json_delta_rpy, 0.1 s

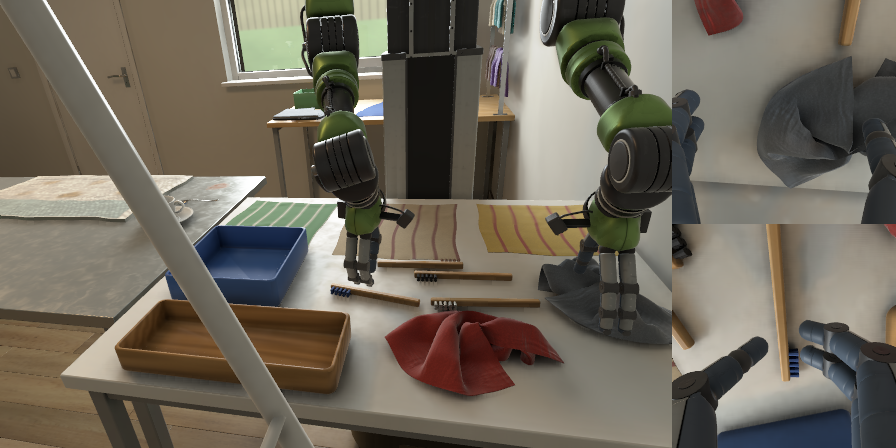R 457 -106 56, 0 0 -100, 98 -20 0, 25, tips 0 -22 145, 12 21 146, -12 21 146. L 512 243 70, 0 0 -100, -100 0 0, 126, tips 0 75 145, 12 -74 147, -12 -74 147. Base. Camera 1095 -6 451, -88 -21 -42, -19 98 -7

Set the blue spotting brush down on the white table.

{"right": {"position": {"x": -0.2, "y": 1.0, "z": -1.8}, "rotation": {"roll": 0.0, "pitch": -0.1, "yaw": -0.3}, "grip": 0.22}}
